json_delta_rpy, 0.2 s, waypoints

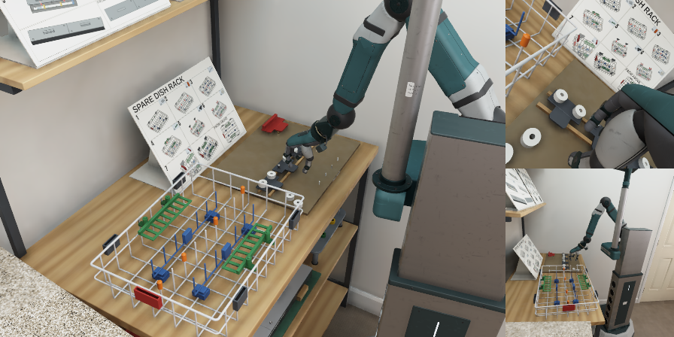R 173 451 97, 0 0 -100, 27 96 0, 20, tips 15 22 124, 15 71 126, 6 44 74. Base. Camera -1062 164 998, 77 27 -58, 33 -94 0

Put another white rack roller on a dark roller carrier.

{"arm": {"position": {"x": -31.4, "y": 4.0, "z": -27.2}, "rotation": {"roll": 0.0, "pitch": 0.0, "yaw": 3.7}, "grip": 0.22, "thumb": {"thumb_x": 0.1, "thumb_y": -0.6, "thumb_z": 0.0}, "index": {"index_x": -0.1, "index_y": 0.0, "index_z": 0.0}, "middle": {"middle_x": -0.3, "middle_y": 0.1, "middle_z": 0.4}}, "base": {"forward": 0.2, "left": 0.0, "turn_left": 0.0}}
